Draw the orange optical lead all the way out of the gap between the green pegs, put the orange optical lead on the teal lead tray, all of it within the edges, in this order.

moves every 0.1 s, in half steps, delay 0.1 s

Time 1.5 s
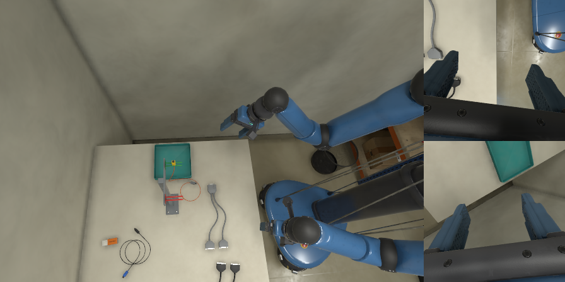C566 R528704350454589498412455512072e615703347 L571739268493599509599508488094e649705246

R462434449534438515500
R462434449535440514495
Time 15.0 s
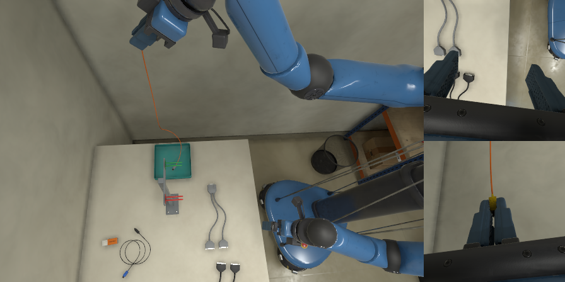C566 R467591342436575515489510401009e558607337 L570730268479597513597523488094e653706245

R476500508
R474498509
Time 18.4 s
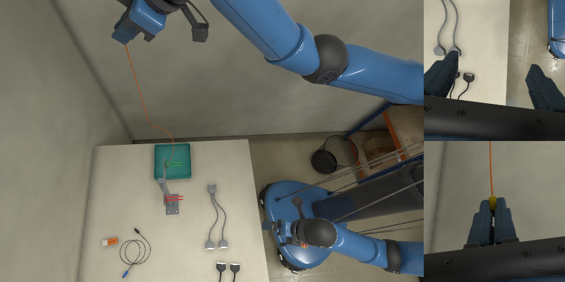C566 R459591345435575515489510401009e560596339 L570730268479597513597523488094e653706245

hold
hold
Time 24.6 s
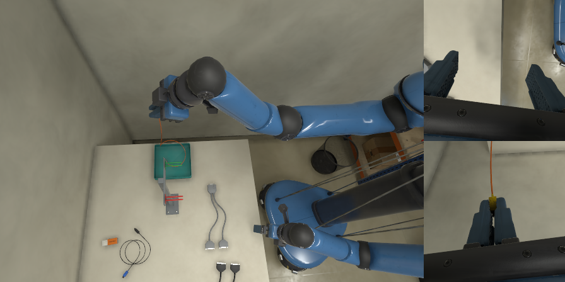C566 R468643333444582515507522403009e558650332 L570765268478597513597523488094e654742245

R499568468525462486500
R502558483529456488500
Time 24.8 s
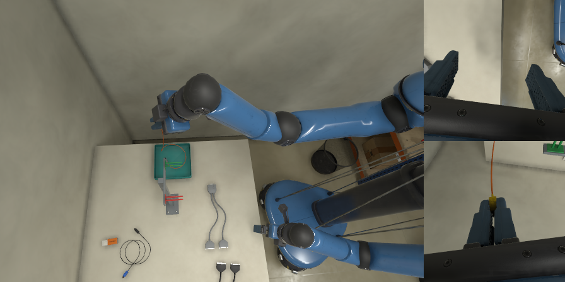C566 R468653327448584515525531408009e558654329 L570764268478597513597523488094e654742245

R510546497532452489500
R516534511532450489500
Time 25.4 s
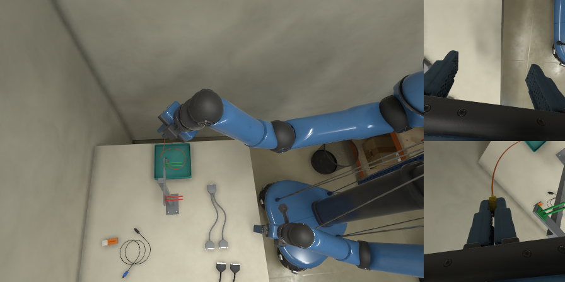C566 R472665330450585516572551453009e559668329 L570764268478597513597523488094e654742245

R513530528532448489500
R513532530532448489500
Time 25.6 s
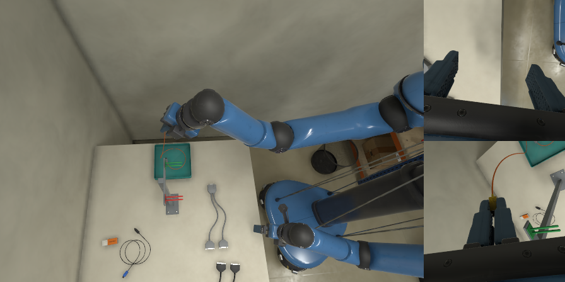C566 R474668332451585517581552475009e560672330 L570765268478597513597523488094e654742245

R512536533533448488500
R512538533533448488500
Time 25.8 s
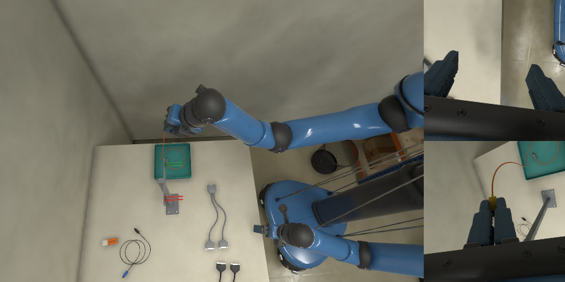C566 R475672336451585518586550498009e561676332 L570765268478597513597523488094e654742245

R512540536530448487500
R513544540530448487500
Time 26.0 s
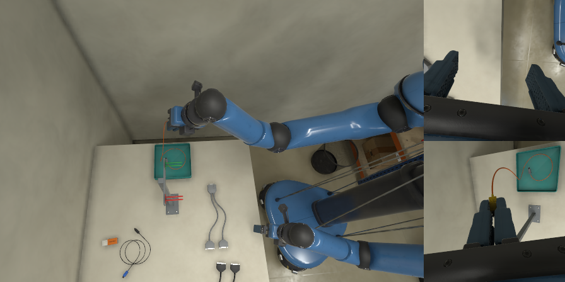C566 R476675339451585518587546516009e562681334 L570765268478597513597523488094e654742245

R514548542530448487500
R519552546530448487500
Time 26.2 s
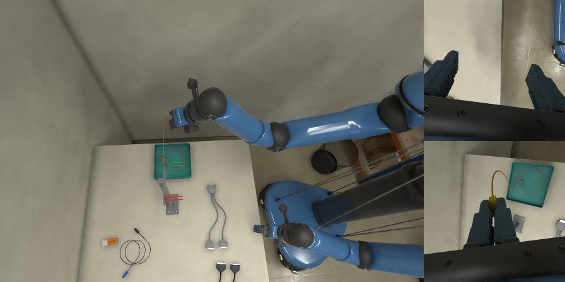C566 R478681344452586519582537543009e563685337 L570765268478597513597523488094e654742245

R522552549530450487500
R523554550527454490500
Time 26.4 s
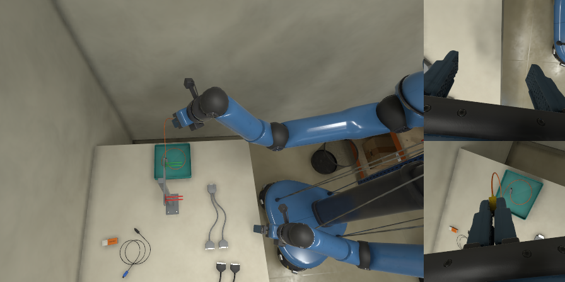C566 R480687349452586519573527562009e565691340 L570765268478597513597523488094e654742245

R524556549523460490500
R524560549520468490500
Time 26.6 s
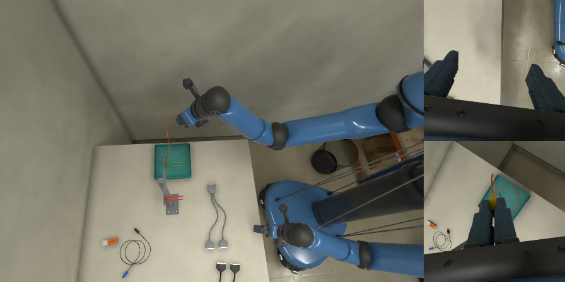C566 R482693355452586519563518576009e568696343 L570765268478597513597523488094e654742245

R520560547516474491500
R514564542508482494500
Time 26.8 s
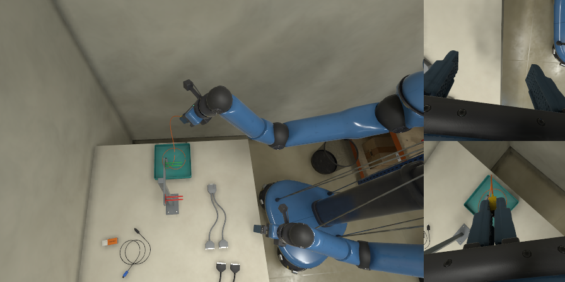C566 R485700360453586520554510584009e571702346 L570764268478597513597523488094e654742245

R506568535502490496500
R493572520499488496500
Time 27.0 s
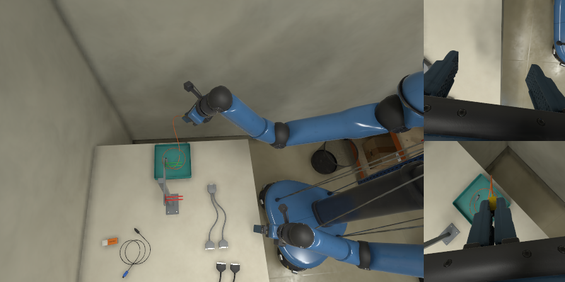C566 R486707365454587519549507587009e574706349 L570764268478597513597523488094e654742245

R481574504498484494500
R475572486497482492500
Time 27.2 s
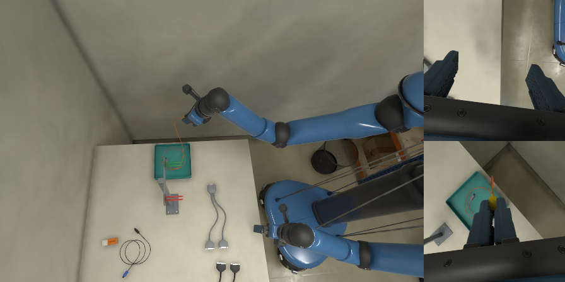C566 R485716367455588516545506589009e576709350 L570764268478597513597523488094e654742245

R471566472494482492500
R471562462494484492500
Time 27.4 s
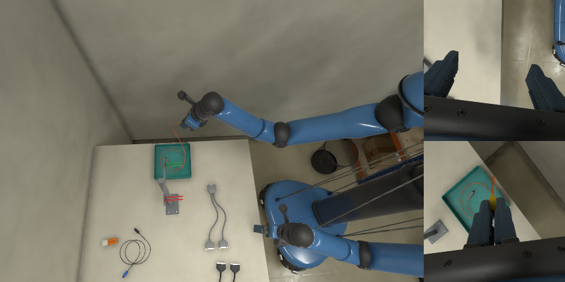C566 R483722365456589513540506591009e577710351 L570764268478597513597523488094e654742245

R472560456495486494500
R474558452496488495500
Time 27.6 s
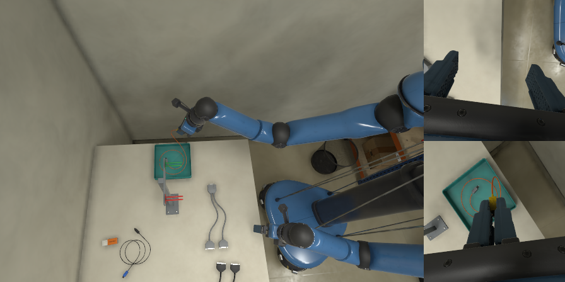C566 R479731360459591508533507594009e576709350 L570765268478597513597523488094e654742245

R474558452498492497500
R474558452498496497500
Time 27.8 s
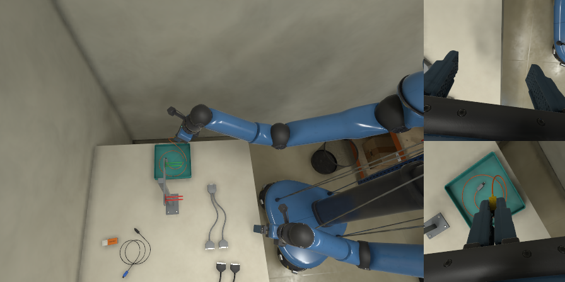C566 R476736356461592505530507595009e575708348 L570765268478597513597523488094e654742245

R476558451
R478560457497504500500
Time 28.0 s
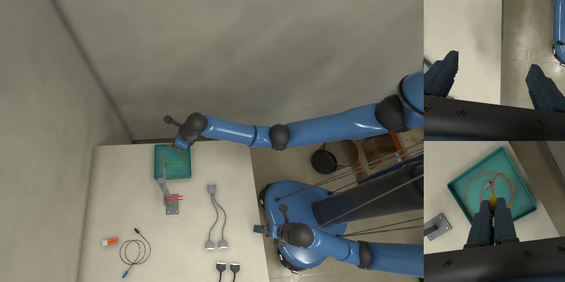C566 R473744350462592504529508596009e574706346 L570765268478597513597523488094e654742245

R478560461494512502500
R480558467491524504500
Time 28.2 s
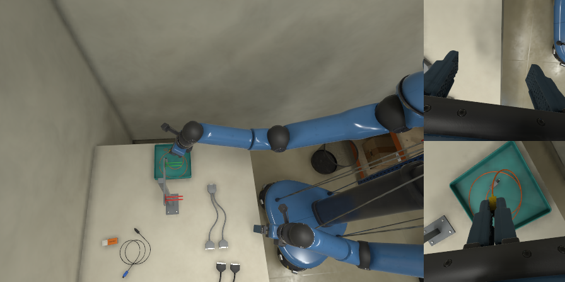C566 R470751345462593504531509595009e572704344 L570765268478597513597523488094e654742245

R482558473488534507500
R486552481482542509500
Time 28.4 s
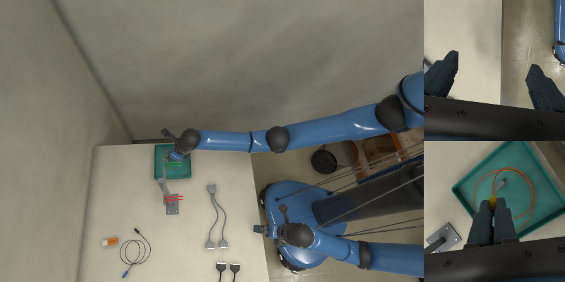C566 R469756343462592504537512592009e571702342 L570765268478597513597523488094e654742245

R488544487478550511500
R490536493478554511500
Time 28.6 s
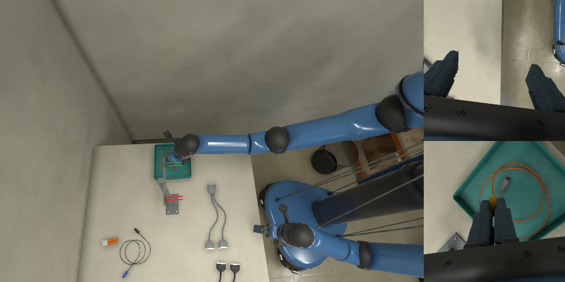C566 R467763340459591504555521581009e570701341 L570765268478597513597523488094e654742245

R492530496477556512500
R493522498477556512500
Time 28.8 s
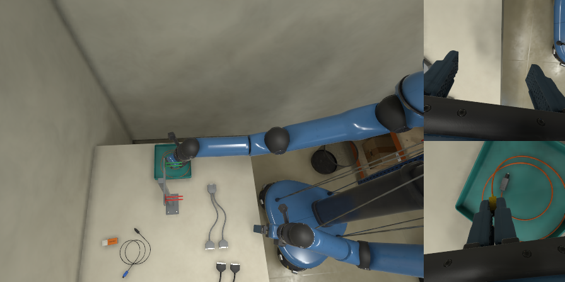C566 R466767339456590505569530566009e570700340 L570765268478597513597523488094e654742245

R494518499474556512500
R494514499474556512500
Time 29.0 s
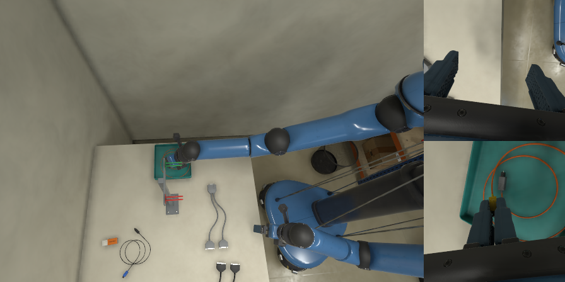C566 R465770339453588507579539546009e570701340 L570765268478597513597523488094e654742245

R497512502475556514500
R497510502474554515500
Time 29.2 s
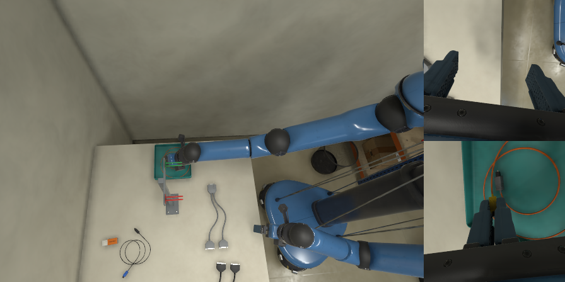C566 R464771339451587508584545530009e571701339 L570765268478597513597523488094e654742245

R497508502474552515500
R497506502476548515500
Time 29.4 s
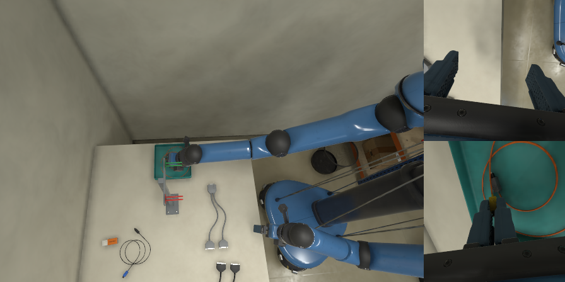C566 R464773340447584510585553502009e572703339 L570765268478597513597523488094e654742245

R498506501481540512500
R498504501486528508500
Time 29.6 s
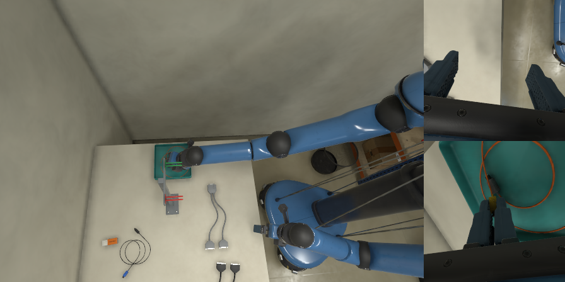C566 R463773340445583512582556487009e573705338 L570765268478597513597523488094e654742245

R498500501491518504500
hold
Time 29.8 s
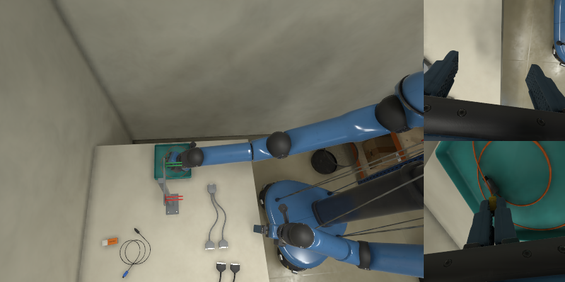C566 R463774340444582514577557473009e573705338 L570765268478597513597523488094e654742245

R500498500498502501500
hold
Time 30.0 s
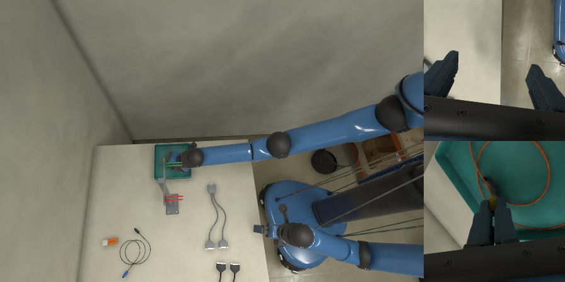C566 R463774340444582514576557470009e573705338 L570765268478597513597523488094e654742245

hold
R500500500500500500519
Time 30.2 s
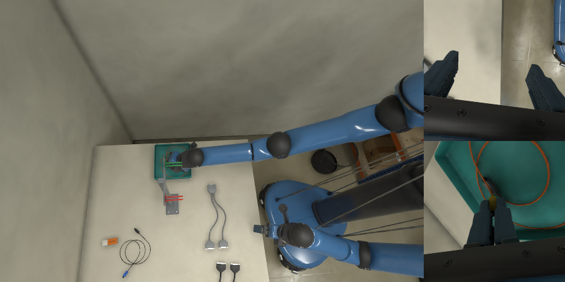C566 R463774340444582514576558470009e573705338 L570765268478597513597523488094e654742245

hold
hold
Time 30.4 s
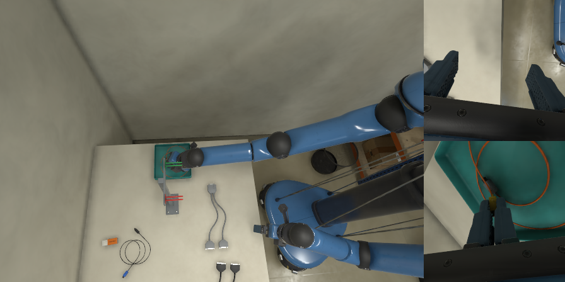C566 R463774340444582514576558470009e573705338 L570765268478597513597523488094e654742245

hold
hold
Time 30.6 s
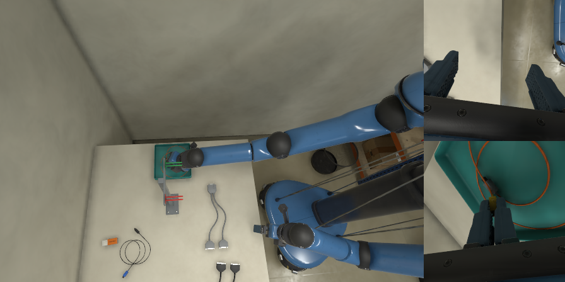C566 R463774340444582514576558470013e573705338 L570765268478597513597523488094e654742245

hold
R500496500
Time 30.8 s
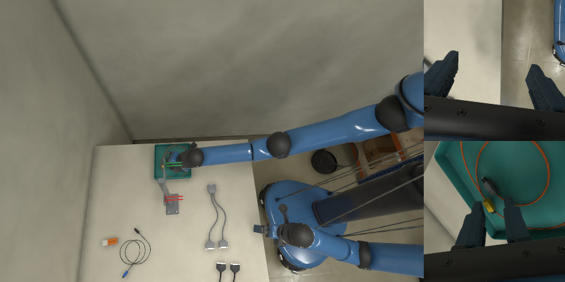C566 R463774340444582514576557470028e573705338 L570765268478597513597523488094e654742245

R503488500
R507478500
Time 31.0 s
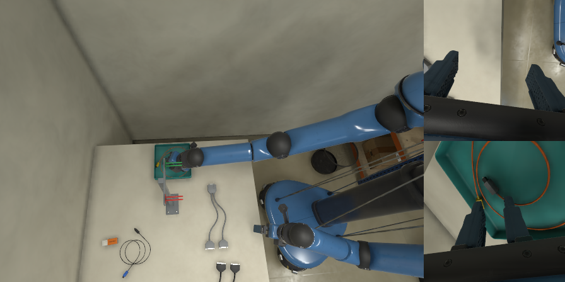C566 R463773340444582514576557470028e573705338 L570765268478597513597523488094e654742245

R514466499
R521456502500500500506
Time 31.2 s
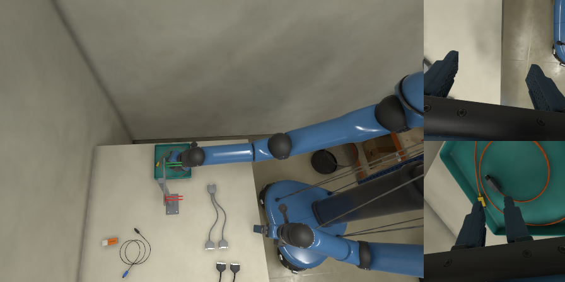C566 R464770340444582514576557470028e575708338 L570765268478597513597523488094e654742245

R532446509
R542440516500500500513
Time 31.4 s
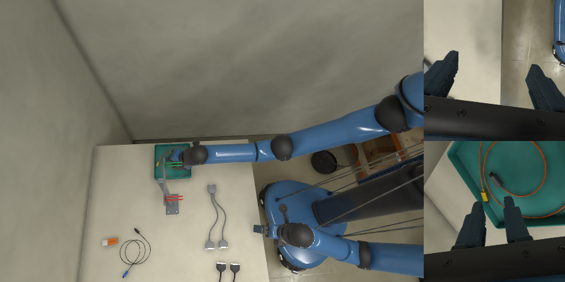C566 R467765340444582514576558470028e579712338 L570765268478597513597523488094e654742245

R554434522
R563428528500500500508
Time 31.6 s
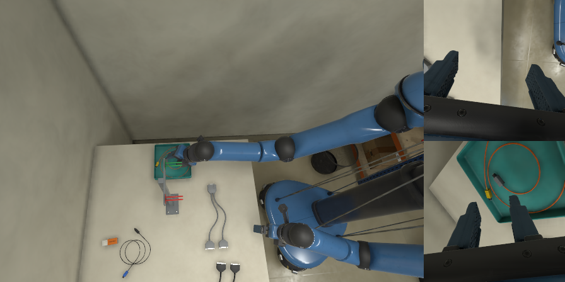C566 R472758342444581514576558470041e583717339 L570765268478597513597523488094e654742245

R566424531
R564424532502502499506
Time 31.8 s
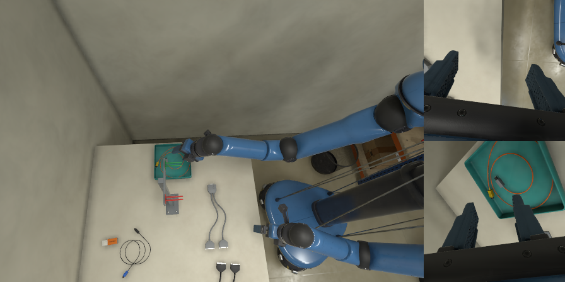C566 R479750345443581514576558470049e588722341 L570765268478597513597523488094e654742245

R559432528
R550444523
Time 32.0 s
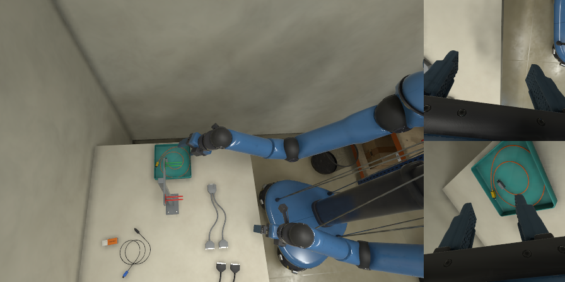C566 R486741349443581514576558470055e592725342 L570764268478597513597523488094e654742245

R533460518
R521476512
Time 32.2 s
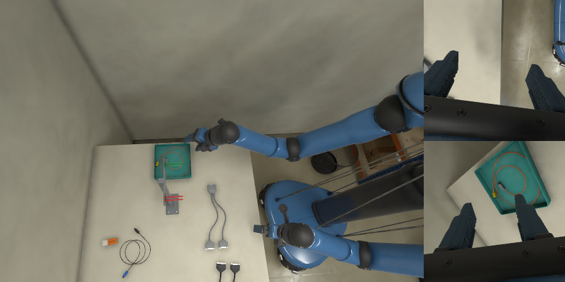C566 R490737350444581515576558470055e594727343 L570764268478597513597523488094e654742245

R509490506
hold
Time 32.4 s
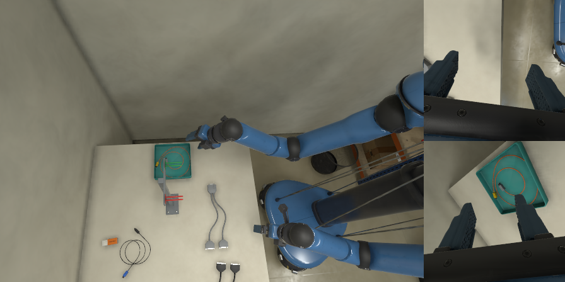C566 R493734352444581515576558470055e595727344 L570764268478597513597523488094e654742245

hold
R500498500
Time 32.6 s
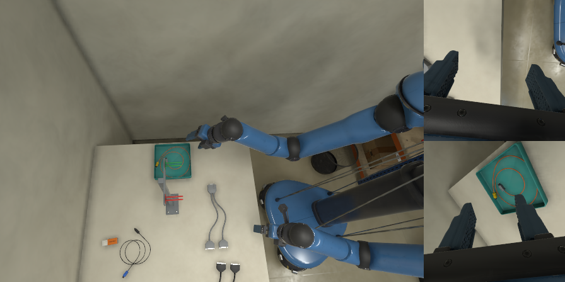C566 R493734352444582515576558470055e595727344 L570765268478597513597523488094e654742245

hold
hold
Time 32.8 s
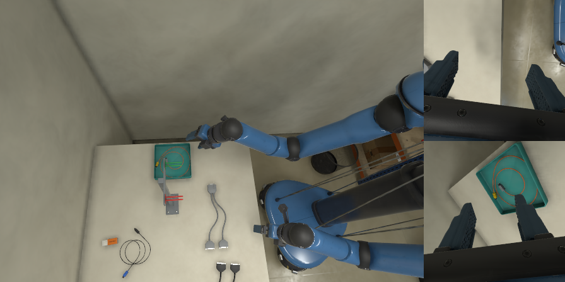C566 R493734352444582515576558470055e595727344 L570765268478597513597523488094e654742245

hold
hold
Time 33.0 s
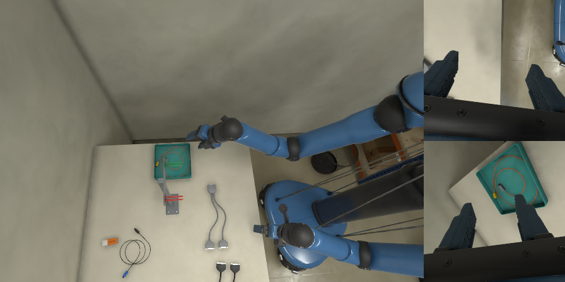C566 R493734352444582515576558470055e594727344 L570765268478597513597523488094e654742245

hold
hold
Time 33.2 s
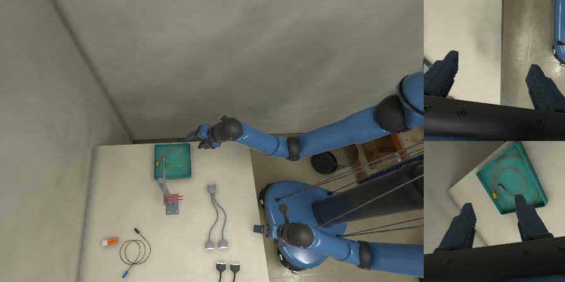C566 R493734352444582515576558470055e594727344 L570765268478597513597523488094e654742245

done
